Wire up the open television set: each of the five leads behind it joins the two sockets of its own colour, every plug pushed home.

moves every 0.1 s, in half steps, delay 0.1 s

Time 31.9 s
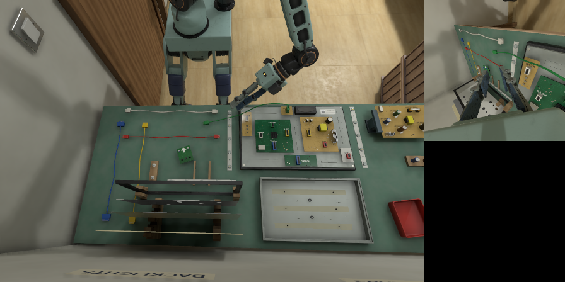C569 R513686357427562472558578523031e522572405

R464504499528480516500
R467506499530480514500
R469506497530482514500
R470508498532482514500
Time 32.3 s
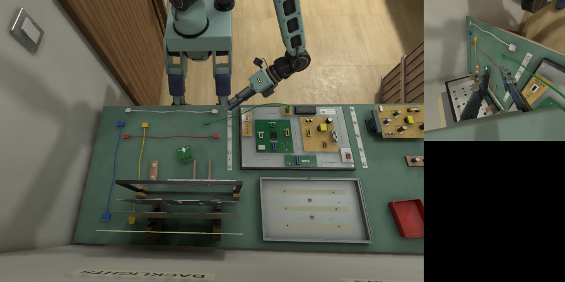C569 R506687356423559474543577547031e520573401

R473508501531482513500
R473508501532482511500
R473508498532484511500
R473508498532484511500
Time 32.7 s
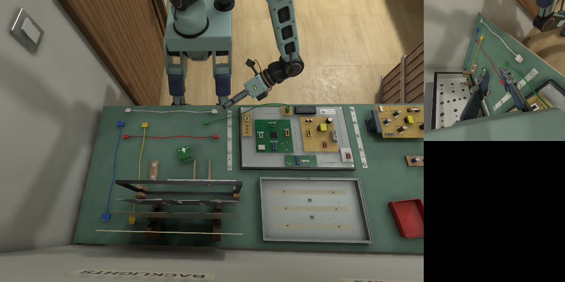C569 R500689356421557478529566569031e518574397

R474510499534482510500
R476510501533482507500
R474512499533482507500
R476512498532482506500
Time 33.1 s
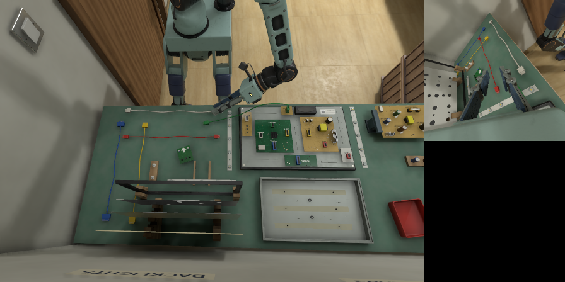C569 R494692356419556482514548587031e516575393

R477512499533480504500
R477514499533480504500
R477516499531480503500
R480516499533480501500
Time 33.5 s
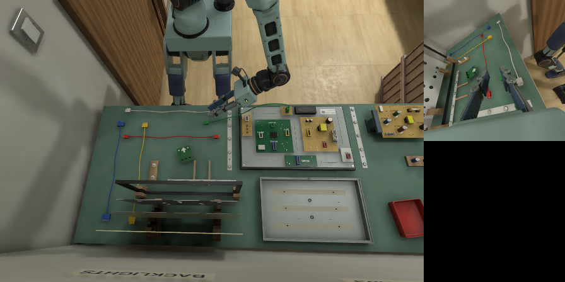C569 R489695356420558484499525597031e512576389

R482516500533480501500
R484522500528482500500
R486526498523484501500
R492524501516488500500
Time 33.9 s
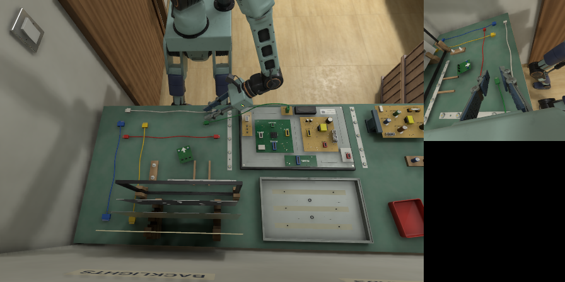C569 R486699356421560486485504599031e509578385

R497518500508494499500
R500512500
R498508499
Re495504493
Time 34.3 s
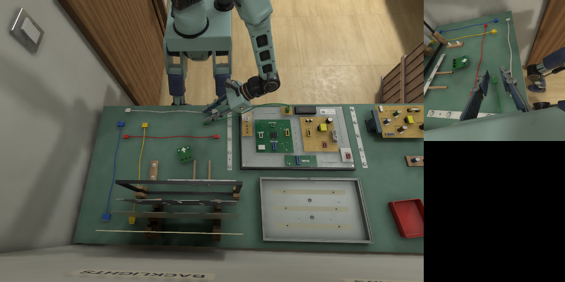C569 R485702356422561486482500598031e510580384

R500500500
hold
hold
hold
R501518496500500500494
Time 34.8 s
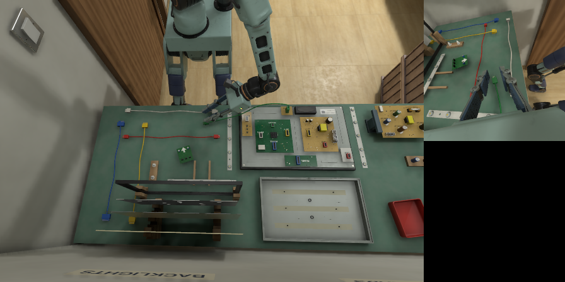C569 R485702356422561486482500598031e509580383

R503536490
R502542488500498503500
R502538491
R501528496
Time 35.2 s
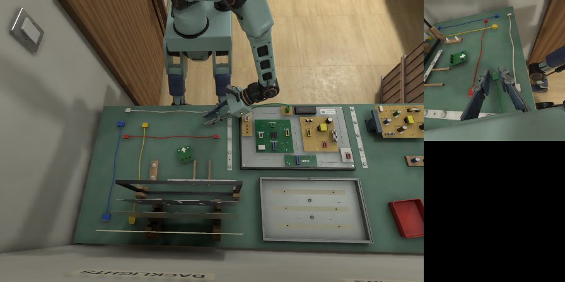C569 R485710354421559485482500598025e512587379

R501516498
hold
hold
R500500500500500500483
hold
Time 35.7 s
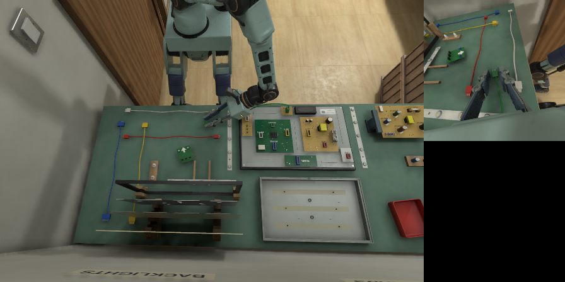C569 R486712353421560485482500598025e513589379

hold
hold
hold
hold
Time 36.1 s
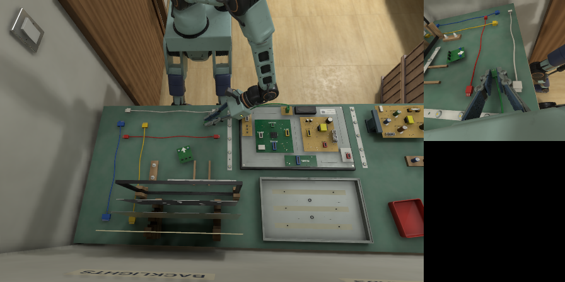C569 R486713353421559485482500598015e513589379

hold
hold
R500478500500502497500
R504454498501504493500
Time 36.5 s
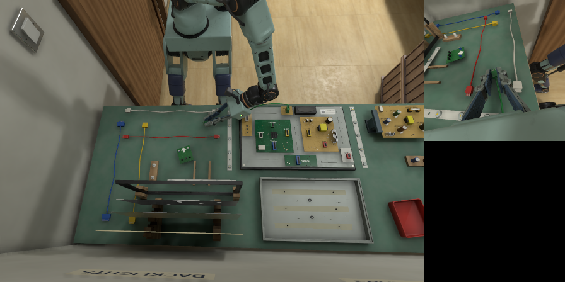C569 R486711353421560485482500598015e512587379

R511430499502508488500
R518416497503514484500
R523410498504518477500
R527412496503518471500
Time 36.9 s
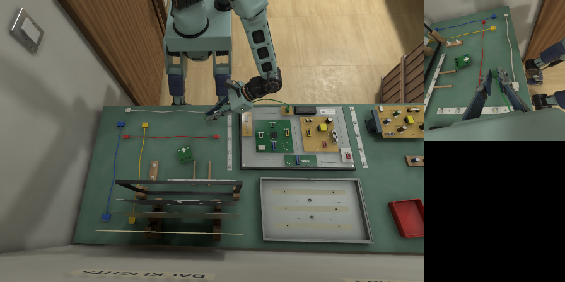C569 R489694353429570493491500600016e501571387

R531418497501516467500
R534428494503514466500
R535436496504512464500
R536444494502512463500
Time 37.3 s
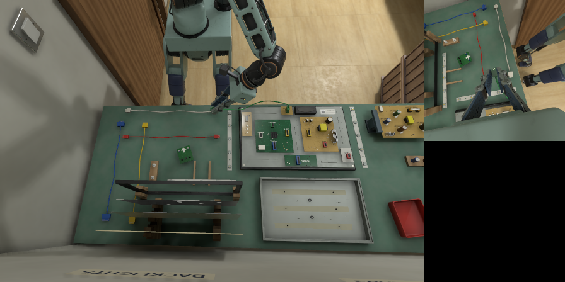C569 R496677352449586501501499600015e487558398

R539450494502510463500
R540454492502506460500
R542462494502504460500
R542466494502504463500
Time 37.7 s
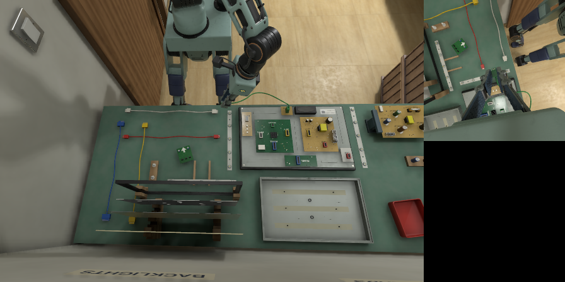C569 R504667351476597505506497600015e478551407

R546470492502502463500
R549476492502500460500
R550482493501498459500
R553490493501498459500
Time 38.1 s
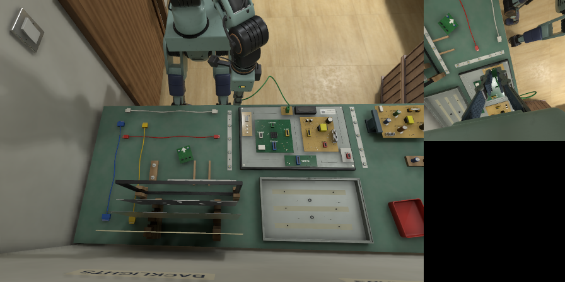C569 R515662350504600506504494600015e472549411

R556498492501498462500
R556508492501498462500
R559522492501498462500
R560534491499500460500
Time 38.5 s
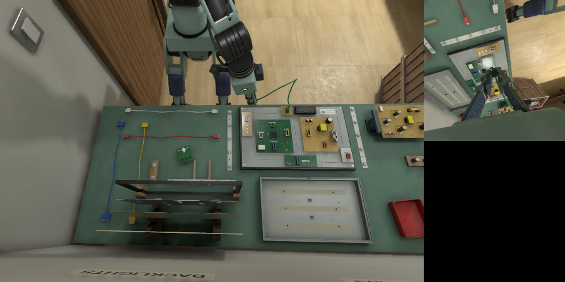C569 R527664348532594508500492600015e468551407

R562552489497502463500
R560570491497504466500
R555588494496506473500
R544596495495506481500
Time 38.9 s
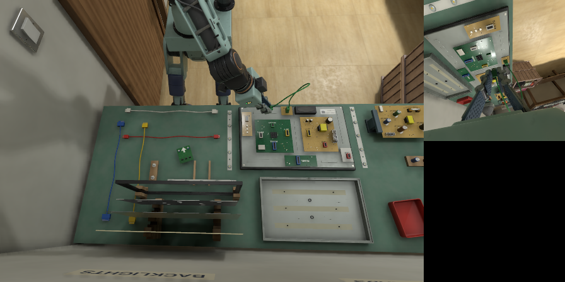C569 R540678346554584505500494600015e461560392

R533592499495504488500
R518580500497504495500
R510558501
R504536501498502499500
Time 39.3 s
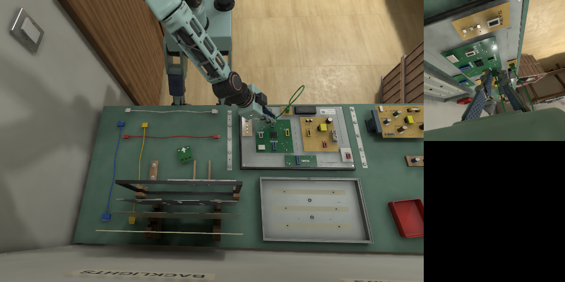C569 R545695345559580502502496600015e456573378

R502518501
R499508502
R500504500
hold
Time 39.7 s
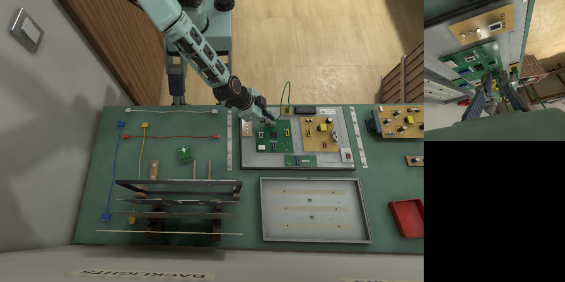C569 R545697345560580501503497600015e456575377

hold
hold
hold
hold
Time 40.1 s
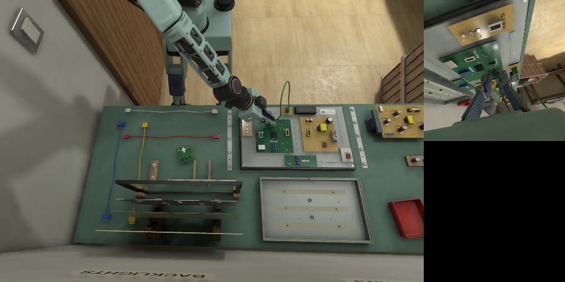C569 R545697345560580501503496600015e456575377

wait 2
R499502502499500492500
R497504503498500480500
R494502500496502471500
R496502499496502465500
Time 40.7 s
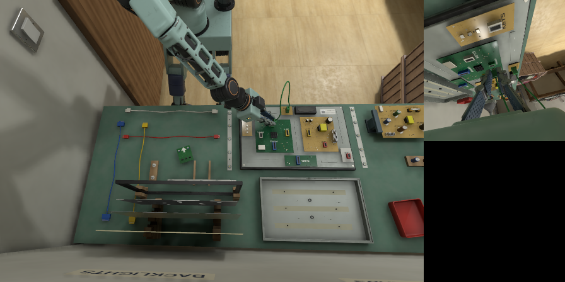C569 R545698346567575500503497600015e442584373

R496500499496502465500
R496500499494502466500
R497500500496502473500
R498500499498502480500
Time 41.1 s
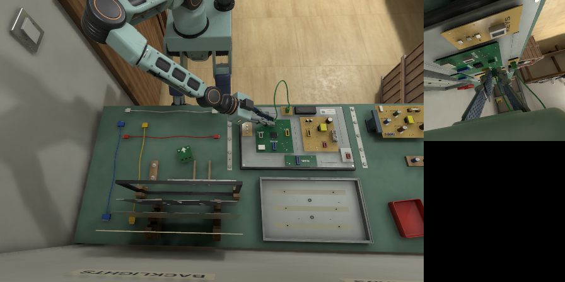C569 R544699346583556497504500600015e419609373

hold
R500502500500500497500
hold
hold
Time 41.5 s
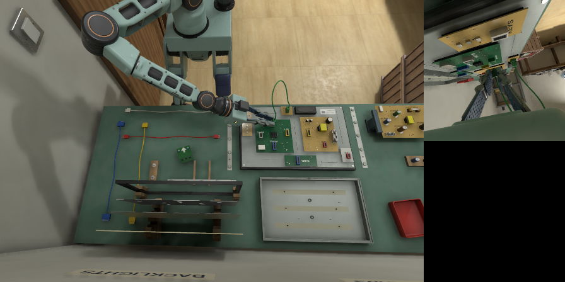C569 R544699346586551496504500600015e416614374

hold
R500506500496500499500
R500514500492498501500
R499518502489498501500
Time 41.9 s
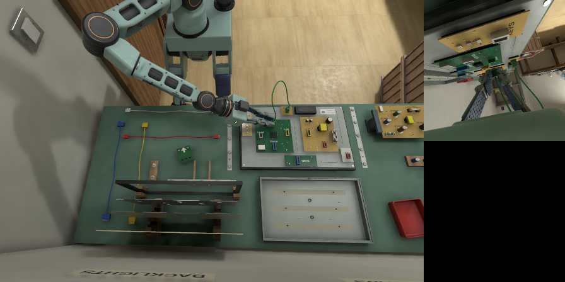C569 R544701346586550495504503600015e415616374

R500516500489498501500
R500512500
R500510500
R504508501
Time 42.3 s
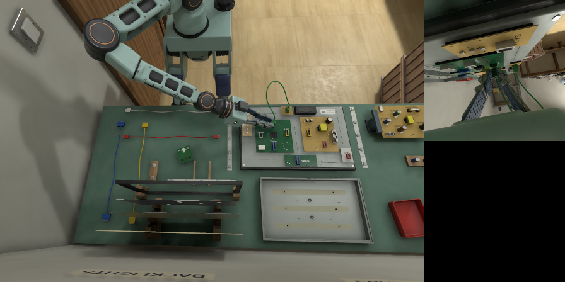C569 R544703346586551494503508600015e414619374

R507504501
R506504502502500501500
R503506505504500501500
R503510503510500501500
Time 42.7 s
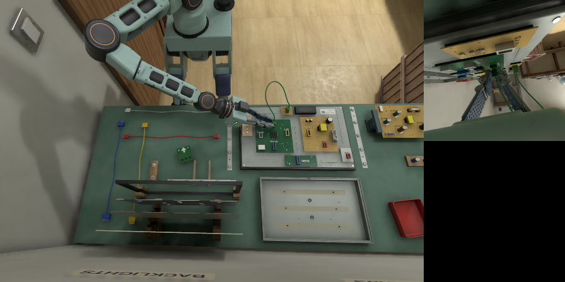C569 R544704346586551494503507600015e415619374

R504512498516498500500
hold
R506510500504500501500
hold
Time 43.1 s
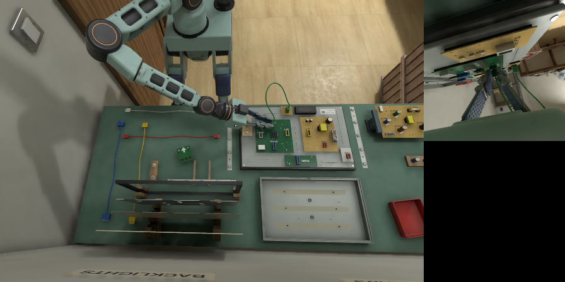C569 R544704346586550498502501600015e416619373

hold
hold
R506514500
R506520500
R506522500
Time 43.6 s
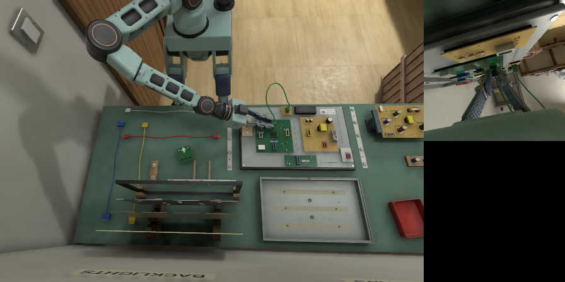C569 R544705346587550498502500600015e416620372

R506522500
hold
hold
R502510501
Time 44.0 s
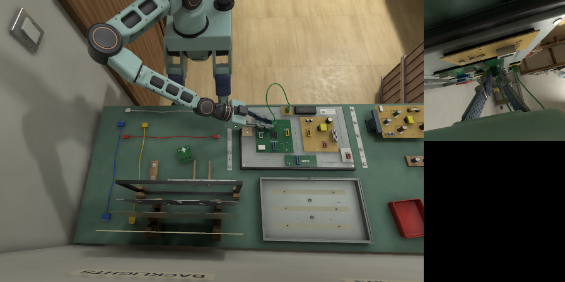C569 R544705346587548498502500600015e416622373

R500502500
R500498500
hold
R499498502
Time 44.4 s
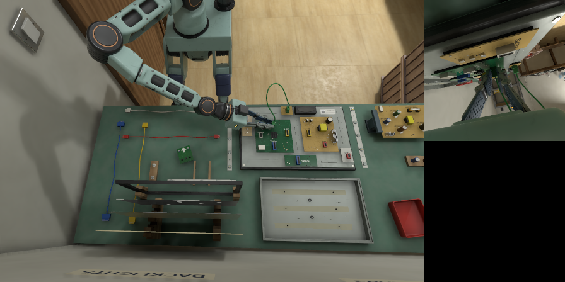C569 R544705346586551498502500600015e417619372

hold
hold
R499498502500500500513
hold
hold
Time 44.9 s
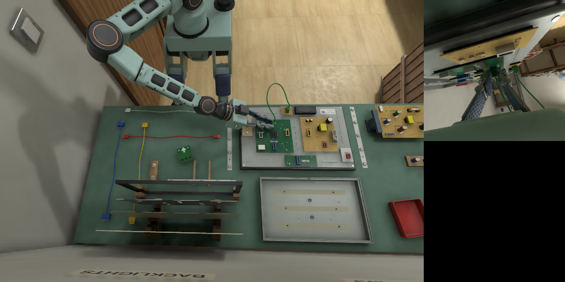C569 R544705346586551498503500600017e417619372

hold
hold
hold
R493494499
R479482500
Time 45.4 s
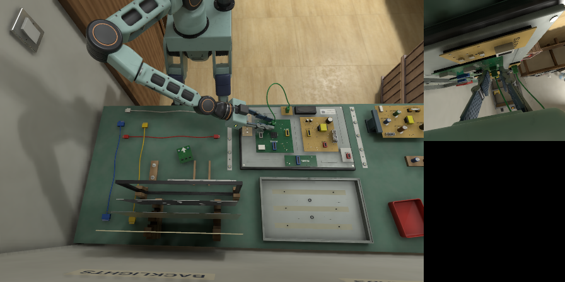C569 R543705346586551498502500600028e416618373

R460470501502500501500
R443460502
R431452502506504505500e479416550
R421446501512508510500
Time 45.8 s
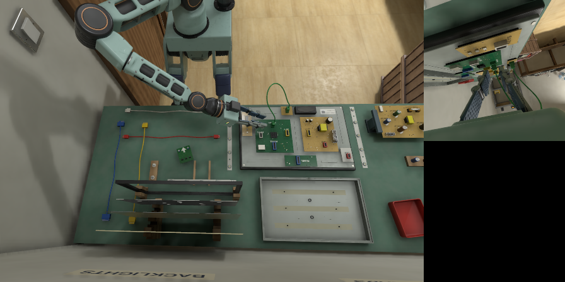C569 R532696346585553498504498600028e411606381

R418442504516510516500
R421440504519512518500
R435448503520512517500
R455462501515510513500
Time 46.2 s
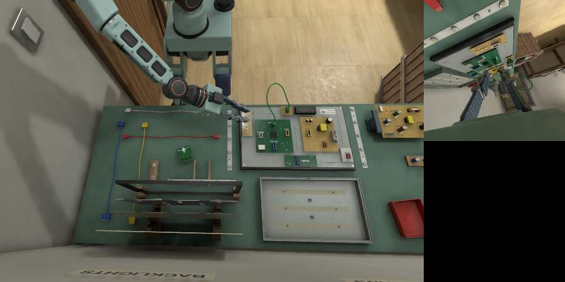C569 R515683347577563497514487598028e416580395

R474478499509506508500
R484488500505502504500
R493494499
hold
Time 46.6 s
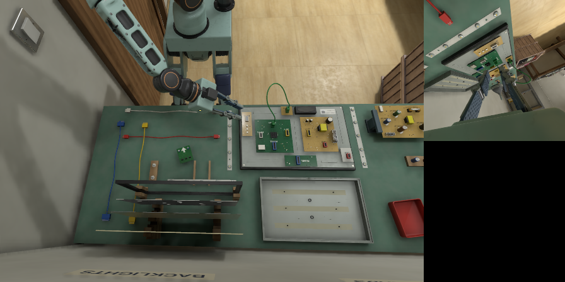C569 R511680347575566498517483597028e419574399

hold
hold
R476486501506504508510
R452474501513508519500
R435468503518512525500
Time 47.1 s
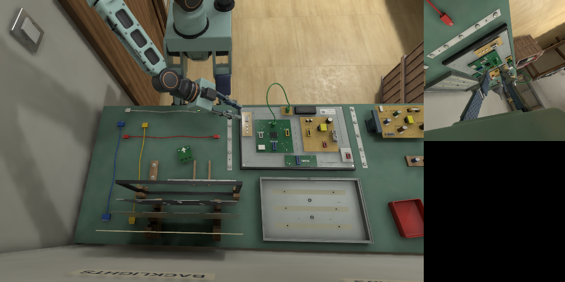C569 R507678346572569499520481596030e424567403

R426472504521514525500
R419478503521518525500
R417484503522522524500
R418492504523524522500
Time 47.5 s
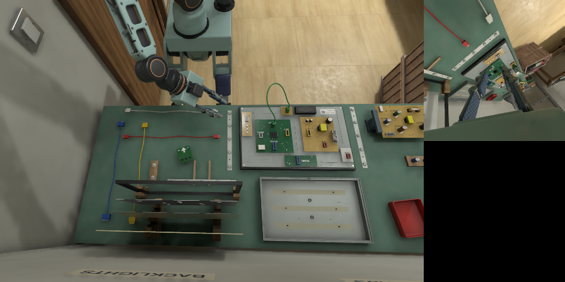C569 R491672347558581501536473589038e436556411

R417496503524524521500
R418498504524524518500
R419502503524526515500
R419506503525528513500
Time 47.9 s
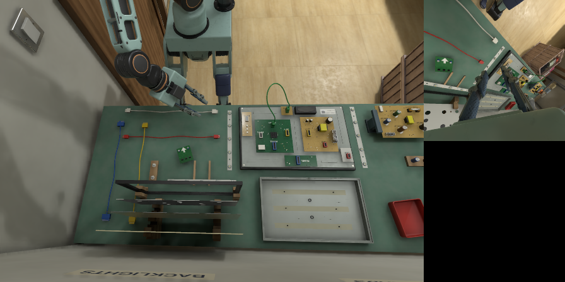C569 R473671348547588506556465575038e439554412

R422510502524528512500
R422512502525528513500
R424516504525526513500
R426518504525524513500
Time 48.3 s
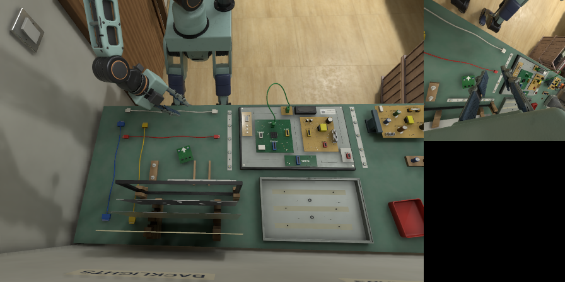C569 R456673349541590514574459554038e437557408

R428520505525524513500
R429524503527524515500
R432528503528522516500
R435532503529520519500
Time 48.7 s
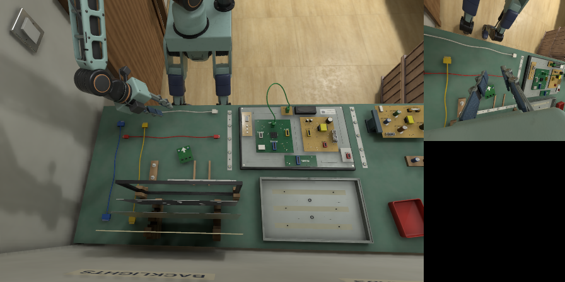C569 R440677350535590524586458531038e433564400

R439534504527518520500
R445534503529516522500
R449536502528514523500
R453538503528510526500
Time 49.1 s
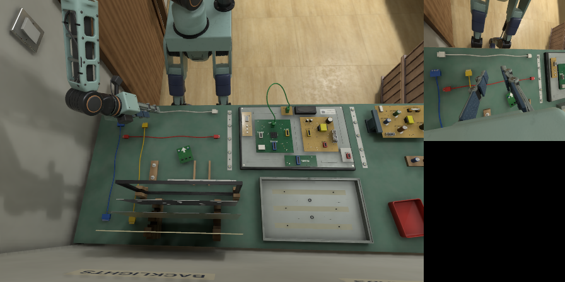C569 R427685350526588540594468510038e431573389

R458538504528508526500
R463540503528506526500
R469542503527502528500
R475542502523500525500
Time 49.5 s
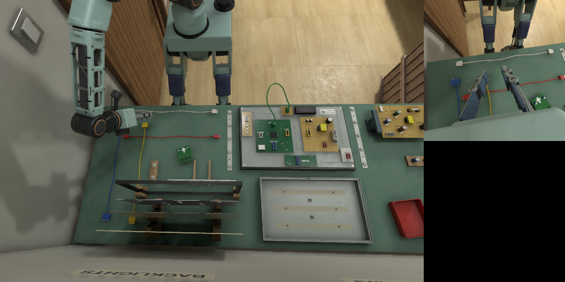C569 R418693351513582556599485499038e433585377

R480542502520500522500
R487536503514500514500
R493524502506500508500
R497514500
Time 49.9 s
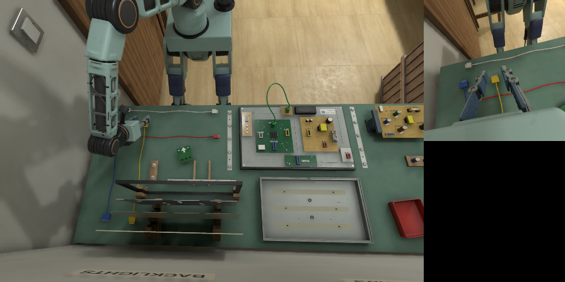C569 R415701351502574567600499498038e436595370

R498508499
R500504500
hold
hold
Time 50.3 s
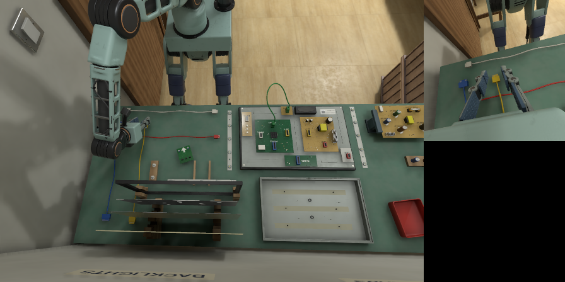C569 R414702351501574567600500498038e436596369

hold
hold
R498518496500500500495
R495534491
R495540491
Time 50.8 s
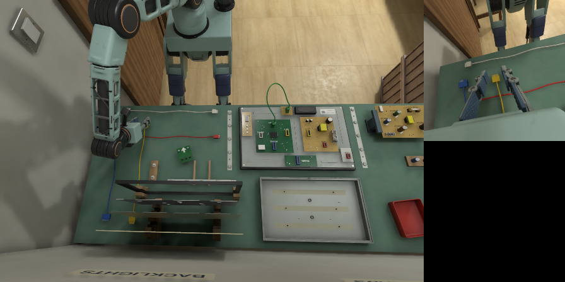C569 R414705351501574567600500498033e435599368

R495534493
R497526497
R498516499
hold
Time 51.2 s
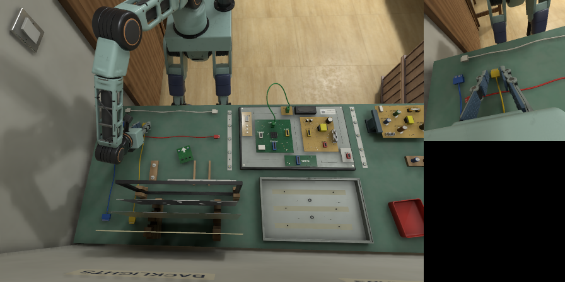C569 R413711350502574567600500498033e435604366

R500502500
R500502500500500500481
hold
hold
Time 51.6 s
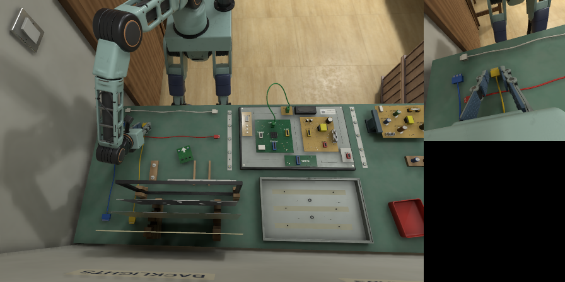C569 R413712349501574567600500498029e435604366

hold
hold
hold
hold
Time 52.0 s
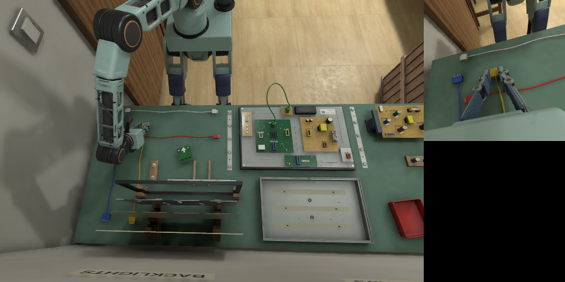C569 R413712349501574567600500498023e435604366

hold
R501478496497500500500
R501454490496502502500
R500430479490504502500
R499418467485506503500
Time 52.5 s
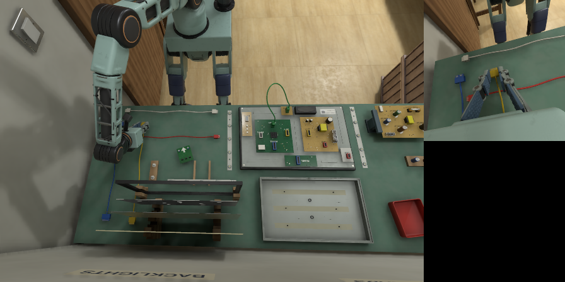C569 R413706348501576565600501497023e436597369

R498406459479508503500
R497402453478510505500
R497400448476512506500
R497400448475512505500
